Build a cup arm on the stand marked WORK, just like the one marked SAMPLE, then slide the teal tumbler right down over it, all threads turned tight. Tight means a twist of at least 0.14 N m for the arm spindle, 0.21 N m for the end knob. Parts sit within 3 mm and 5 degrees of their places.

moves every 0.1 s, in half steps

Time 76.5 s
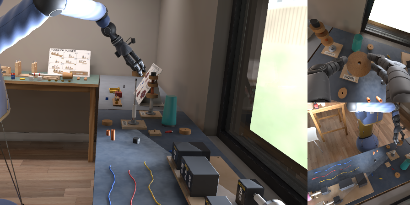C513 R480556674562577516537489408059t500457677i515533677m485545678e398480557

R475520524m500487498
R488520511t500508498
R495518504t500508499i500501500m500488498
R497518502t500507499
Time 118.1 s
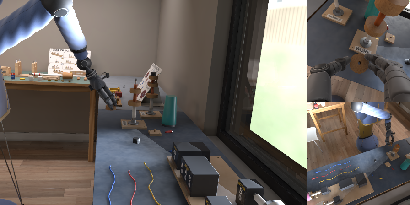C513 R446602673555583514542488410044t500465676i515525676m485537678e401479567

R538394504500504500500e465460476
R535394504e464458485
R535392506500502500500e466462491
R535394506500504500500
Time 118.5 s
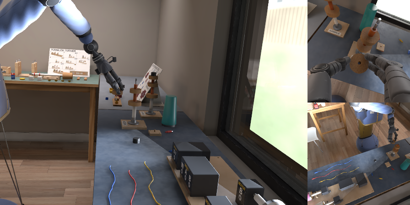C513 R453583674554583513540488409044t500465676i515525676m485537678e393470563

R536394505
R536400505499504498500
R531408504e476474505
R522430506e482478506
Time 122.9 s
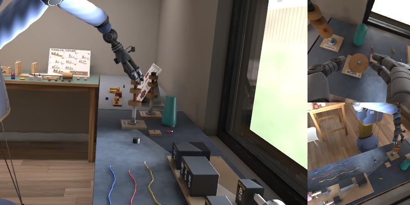C513 R477567676555583511537488408074t500451676i515547678m485548678e394469568

R473462498
R464448495
R462446493
R471456494
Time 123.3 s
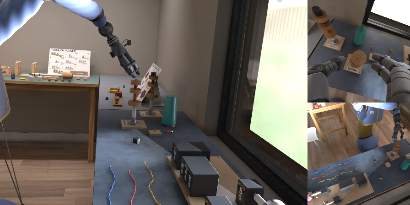C513 R471558675555583512537489408074t500451676i515547678m485548678e389465565

R482472499e486488495
Re494494499
hold
hold
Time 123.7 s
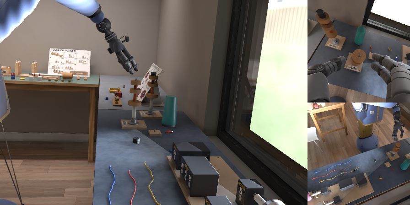C513 R469555675555583512537488408074t500451676i515547678m485548678e387463564

hold
R501496482498500504500t500505501i500495500m500495500
R508498461497500510500
R515504436498500517500t500505500m500495500
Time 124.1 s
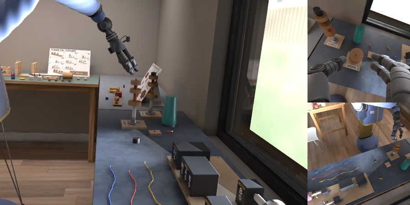C513 R470555671552585511537489408067t500455677i515544678m485545678e387463561

R520512420496498521500
R522526413494498522500t500506499i500495499m500495499e504526455
R522540413494498522500t500501500i500499500m500499500e508528461
R521556422494500522500t500499500e515534466
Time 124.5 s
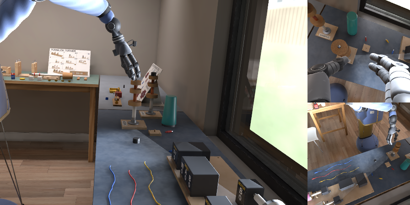C513 R474560655540591509540491409059t500459676i515540678m485541678e387468552

R519566426494500519500
R516574435495500516500
R515578436495500516500
R516578441495500516500
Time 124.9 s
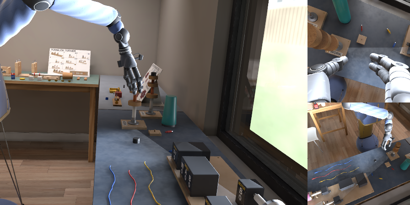C513 R478577638525597506541495409062t500457676i515541678m485541678e391477546

R516578441496500515500
R514578442496498515500e522540489
R514576439496498515500
R514578439495500516500
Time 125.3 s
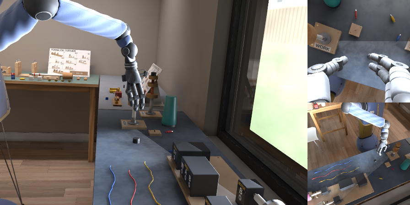C513 R481594625514599504543497410062t500457676i515541678m485541678e396485543

R516578438496500515500
R514574445495500514500
R513564450496500511500
R508546464497500510500
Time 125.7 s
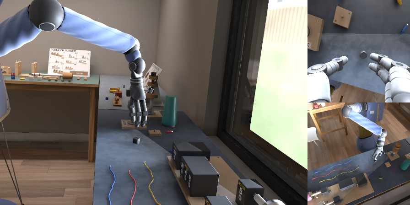C513 R485610613503600501543500410062t500457676i515541678m485541678e401493543

R504530475498500507500
R502512489
hold
hold
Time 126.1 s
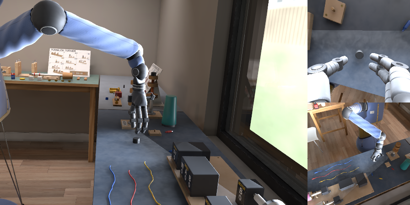C513 R485615609500600500543500410062t500457676i515541678m485541678e402496543

hold
hold
R498516501t500508500i500492500m500491500
R498534501t500512500i500488500m500488500
R498548501t500512500i500488500m500488500
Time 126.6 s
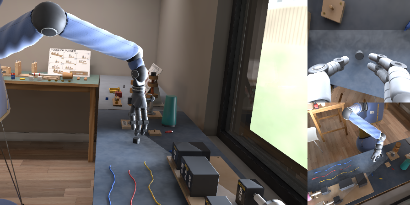C513 R485619609500600500543500410050t500463676i515535678m485535678e403498543

R501546502t500512500i500488500m500487500
R498540501t500512500i500488500m500487500e517548490
R498528501t500501500i500498500m500498500e513544488
R497516500t500505499i500495499m500496499
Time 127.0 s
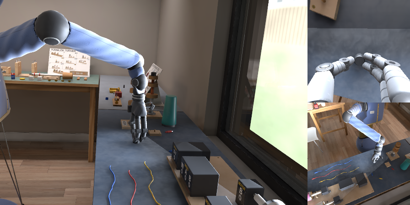C513 R486628609500600500543500410025t500475677i515523678m485522679e406505542

Rt500509497i500493498m500493498
Rt500512496i500491497m500490497
Rt500510497
Ri500492497
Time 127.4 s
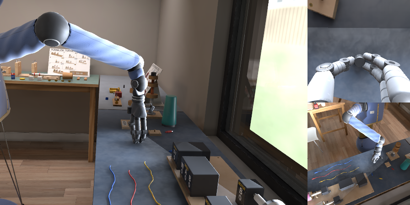C513 R486628609500600500543500410021t500477676i515521678m485521678e406506542

Ri500492498
hold
hold
hold
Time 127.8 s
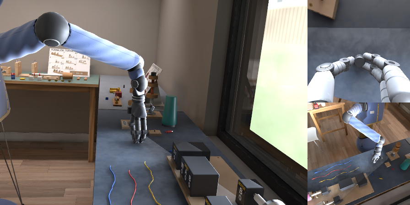C513 R486628609500600500543500410021t500477676i515521678m485521678e406506542

R497476502
R496452505500498500500
R496426515500496500500
R494412529500494500500
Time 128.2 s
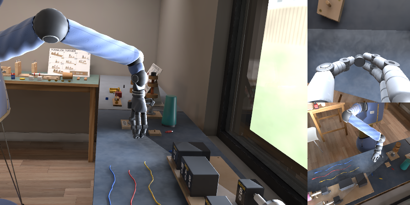C513 R485622610500600500544500410021t500477676i515521678m485521678e404502542

R492408549500492500500
R488410561498488501500
R487412570498488501500
R487412570498486501500
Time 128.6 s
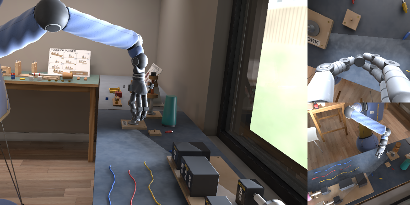C513 R484602622500600500551500414021t500477676i515521678m485521678e403492550

R487414570500486500500e489438566
R487414570500486500500e482426573
R487412570500488500500e484436572
R487412570500488500500e487450570
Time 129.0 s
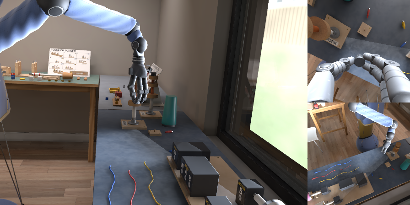C513 R482584636500600500559500419021t500477676i515521678m485521678e399478563

R487418572500486500500e479442578
R486420578500484500500e478444584
R485426584500484500500e484458582
R485434586500484500500e492472579
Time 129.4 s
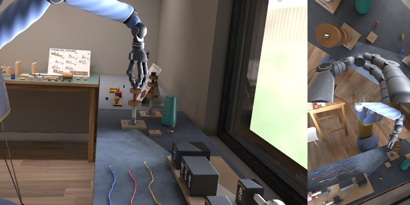C513 R479568652500600500567500426021t500477676i515521678m485521678e394466579

R485446586500484500500e493476580
R486456581500484500500e482470583
R488470564500488500500e482476569
R491478544500492500500
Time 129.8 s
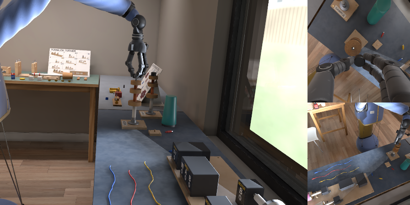C513 R477559668500600500575500434021t500477676i515521678m485521678e390459595

R496488521
hold
hold
hold
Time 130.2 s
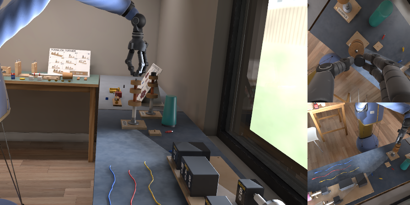C513 R477558671500600500576500435021t500477676i515521678m485521678e390459597

hold
hold
R497498502
hold
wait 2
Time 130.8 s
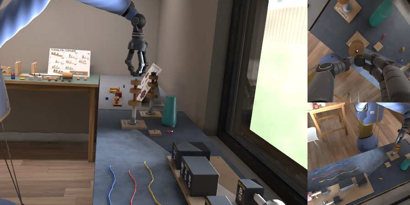C513 R477558671500600500576500435021t500477676i515521678m485521678e390459597

R499502518
R501508532
R503516530
R500516517
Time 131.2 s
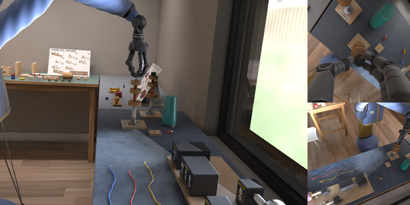C513 R477560675500600500576500435021t500477676i515521678m485521678e391461601

R498514507
R497512502
R497512502
R497510502
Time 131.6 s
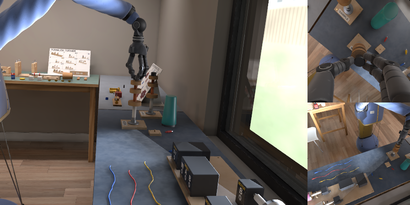C513 R478563676500600500576500435021t500477676i515521678m485521678e393462601

hold
hold
R498502501500524500500t500517493i500486495m500487495
R498502501500554500500t500526488i500479492m500479492
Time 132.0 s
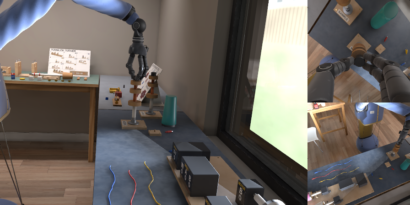C513 R478564676500600500572500430021t500478676i515521678m485521678e393463600

R498502501500582500500t500528487i500477491m500478491
R498502501500600500500m500478491
R498500501503606500500
R498500501503606500500
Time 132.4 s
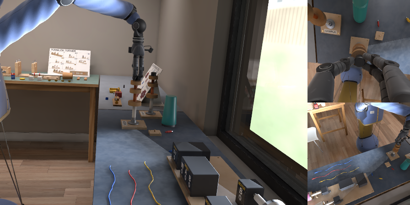C513 R478564676500600500514500401019t500478675i515520677m485520677e398469597

R500500500501606502500
R498500501500606500500
R498500501500604500500e522528499
R498500501501602502500
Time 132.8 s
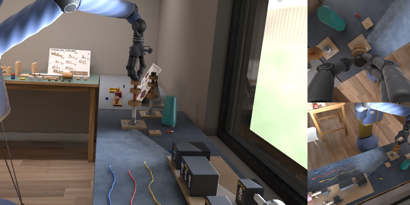C513 R478564676501600500443501418019t500478675i515520677m485520677e402474594

R497500500501602502500e511516502
R497500500500600500500e505508504
R496500501500600500500e504504502
R497500500500602500500e506506501
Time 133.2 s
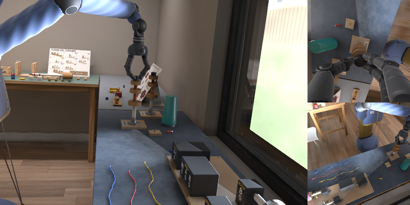C513 R478564676500600500403500477019t500478676i515520677m485520677e403476594

R497500500500600500500e503506500
R496500501502600499500e503506500
R496500501502600499500e504506499
R496500501500600500500e504506502
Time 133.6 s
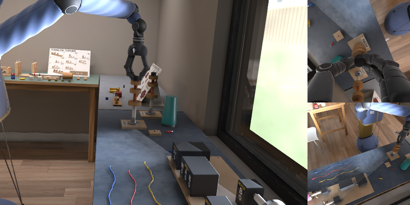C513 R478564675501600500408500540019t500478676i515520677m485520677e403476594

R496500501500602500500e505506504
R496500501500602500500e504506502
R496500501502600499500e504506499
R496500501502600499500e506506501
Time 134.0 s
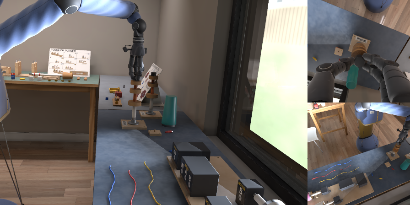C513 R478564675500600500458500591019t500478675i515520677m485520677e403476593

R496500501500600500500e504506502
R497500502501600502500e504506505
R497500502500600500500e504506505
R497500502500602500500e504506502
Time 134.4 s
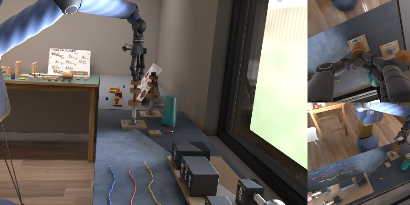C513 R478564675500600500536500593019t500478675i515520677m485520677e403476594

R497500502500602500500e502504503
R497500502502600499500e505506504
R497500502500602500500e504506505
R497500502500600500500e505506504
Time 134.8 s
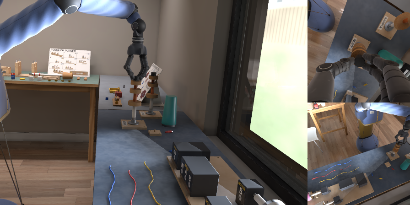C513 R477564675500600500589500545019t500478675i515520677m485520677e403475594

R498500504500600500500e504506505
R497500502502592499500e498496507
R498500501500580500500e487484512
R498500501500556500500e491486512
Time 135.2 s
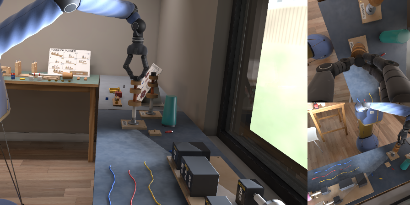C513 R477564676500600500598500481019t500478675i515520677m485520677e401473595

R498500501500526500500
hold
hold
hold
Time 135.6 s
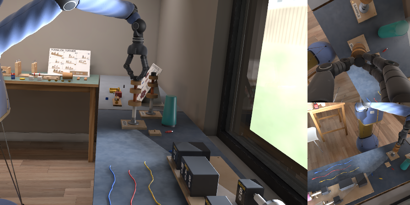C513 R478564676500600500595500470019t500478675i515520677m485520677e401472595

Rt500515494i500489496m500489496
R497500502500498500500t500499500i500499500m500499500
Rt500499500i500501500m500501500
R496500501500494500500t500498500i500502500m500503500e499500506
R496500501500474500500t500497500i500504500m500504500e490486513
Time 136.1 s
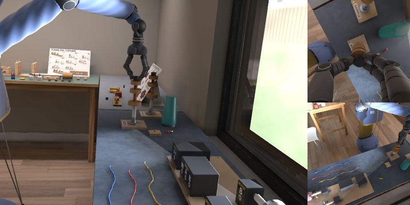C513 R478564676500600500596500472024t500476676i515522678m485522677e401472595

R496498501500450500500t500495500i500507500m500506500
R497496500499422498500t500494500i500507500m500506500
R499494498499402498500t500497500i500504500e482476516
R499494498500394500500
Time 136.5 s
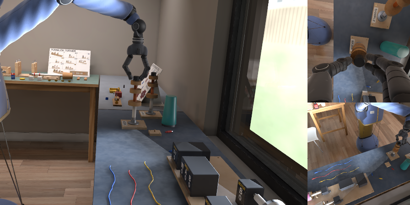C513 R478564675500600500595500532036t500470676i515529678m485528677e397467597

R496494501500392500500t500500501m500501501e475470524
R498496501499390498500
R498494501499388498500
R500494500500388500500e474472525
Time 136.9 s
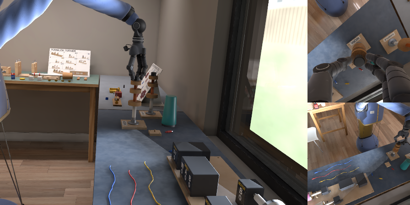C513 R478564675500600500542500591037t500470677i515529678m485529678e391460602

R500496500500388500500
R498496501499388498500
R498498501499388498500e473476530
R498498501500390500500
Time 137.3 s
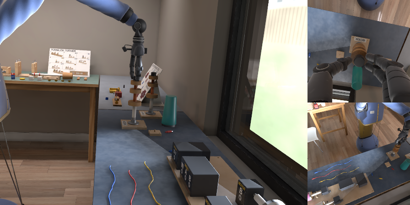C513 R478564675500600500472500596037t500470677i515529678m485529678e384453608

R498496501500396500500e489490516
R500498503502402499500e502502503
R501498502500402497500e507506500
R498498501499402498500e507508502
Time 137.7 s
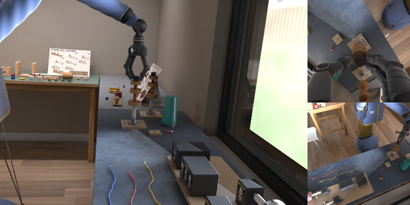C513 R478564675500600500410500544037t500470677i515529678m485529678e382451609

R496496505499400498500e508508504
R496496505500402500500e508508504
R498496504500402500500e506506505
R497498502499404498500e506506505
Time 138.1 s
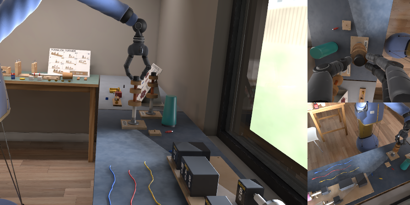C513 R478564676500600501403500474037t500470677i515529678m485529678e382451609

R497498502499402498500e506506505
R497496502499402498500e508506504
R497496502500400500500e508506504
R495498504500402500500e506506505
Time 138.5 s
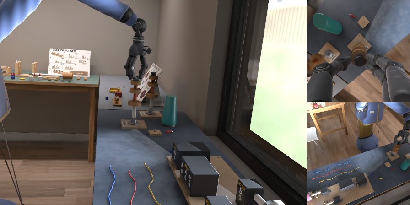C513 R478564676500600501444500417037t500470677i515529678m485529678e382451610

R497498502499402498500e506508505
R495496504499402498500e506506505
R494496502500402500500e508506504
R496498501500402500500e507506502
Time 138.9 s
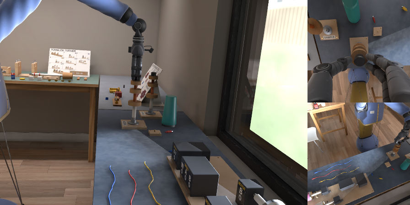C513 R478564676500600500512501401037t500470677i515529678m485529678e381451610

R497498500499402498500e508506504
R496498501499402498500e506506505
R496496501500402500500e506506505
R496498501498404501500e507508502
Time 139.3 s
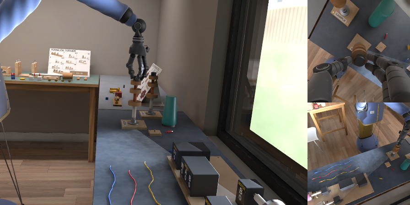C513 R478564676500600500575500433037t500470677i515529678m485529678e381451610

R497496500499418498500e508506504
R497498502499436498500e507506502
R497496502500464500500
hold
